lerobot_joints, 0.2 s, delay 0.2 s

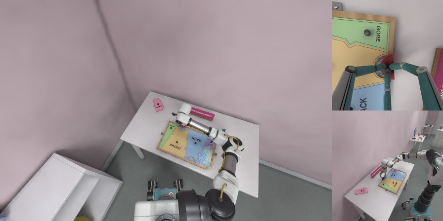R joints 64 38 -69 107 61 -98 113, 604 -167 52, 12 -5 -99, 62 -77 12, 10, tips 0 -10 199, 9 6 199, -11 6 199. Torso joints 348. Base. Camera 82 -10 1062, 56 -2 -83, -4 -100 0
{"j1.pos": 63.8, "j2.pos": 38.3, "j3.pos": -69.2, "j4.pos": 106.8, "j5.pos": 61.4, "j6.pos": -97.7, "j7.pos": 112.6, "grip.pos": 6, "thumb_x.pos": 0.0, "thumb_y.pos": -10.4, "thumb_z.pos": 198.6, "index_x.pos": 9.5, "index_y.pos": 5.7, "index_z.pos": 198.5, "middle_x.pos": -10.8, "middle_y.pos": 5.9, "middle_z.pos": 198.5, "t1.pos": 348.3, "forward.pos": 0.0, "left.pos": 0.0, "turn_left.pos": 0.0}

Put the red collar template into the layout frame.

{"j1.pos": 61.3, "j2.pos": 40.1, "j3.pos": -69.3, "j4.pos": 111.1, "j5.pos": 57.9, "j6.pos": -97.8, "j7.pos": 120.8, "grip.pos": 0, "thumb_x.pos": 0.0, "thumb_y.pos": 0.0, "thumb_z.pos": 195.2, "index_x.pos": -5.4, "index_y.pos": -2.7, "index_z.pos": 191.9, "middle_x.pos": 3.8, "middle_y.pos": -2.2, "middle_z.pos": 192.6, "t1.pos": 348.3, "forward.pos": -0.1, "left.pos": 0.0, "turn_left.pos": 0.0}
